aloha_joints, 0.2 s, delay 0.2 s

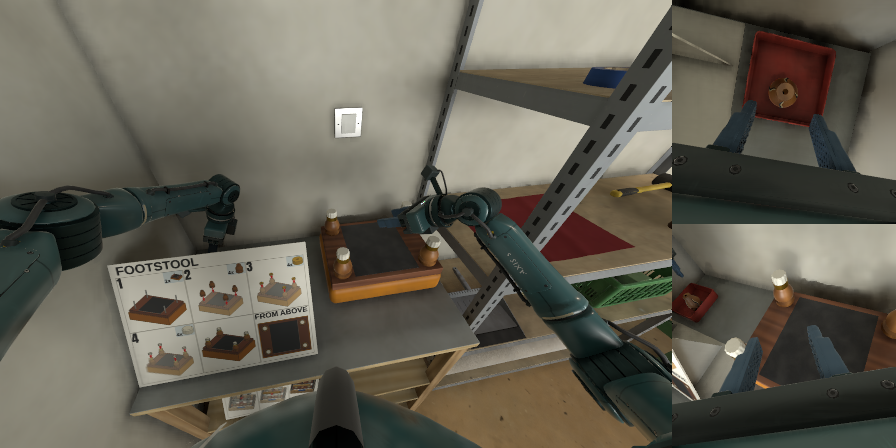R joints 37 34 -27 103 -121 64 -10, 577 -138 282, 59 57 -57, 70 -72 0, 52. L joints 87 28 -113 51 84 -82 -56, 591 360 158, -6 38 -92, 99 16 0, 60. Torso joints 496. Base. Head 0 39. Camera 115 0 635, 78 0 -63, 0 -100 0
[1.518, 0.495, -1.968, 0.884, 1.462, -1.429, -0.972, 0.54, 0.643, 0.597, -0.474, 1.796, -2.112, 1.110, -0.173, 0.47, 0.496, 0.000, 0.000, 0.000, 0.001, 0.681]

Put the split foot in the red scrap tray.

[1.675, 0.480, -1.969, 0.973, 1.525, -1.573, -0.933, 0.54, 0.646, 0.597, -0.474, 1.796, -2.112, 1.113, -0.172, 0.47, 0.495, 0.000, 0.000, 0.000, 0.003, 0.680]
